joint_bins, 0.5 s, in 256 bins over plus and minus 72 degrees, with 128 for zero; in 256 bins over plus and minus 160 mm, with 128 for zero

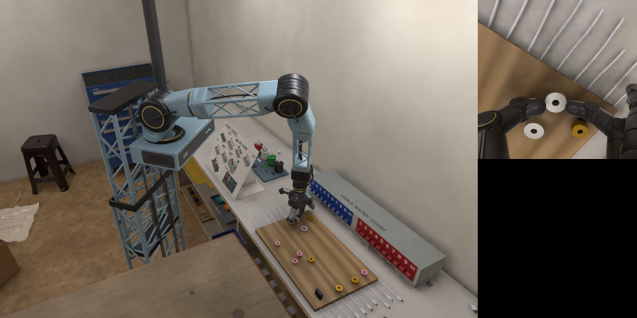R joints -3 74 24 105 -84 23 18, 579 228 30, 0 0 -100, 25 97 0, 28, tips 0 -29 158, 30 113 166, 0 22 159, -30 118 163. Torso joints 795. Base. Camera 758 -1016 1156, -30 79 -53, 94 34 -2

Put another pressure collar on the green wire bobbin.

131 117 135 136 136 133 123 22 128 128 128 128 127 129 128 128 128 128 129 128 128 128 128 128
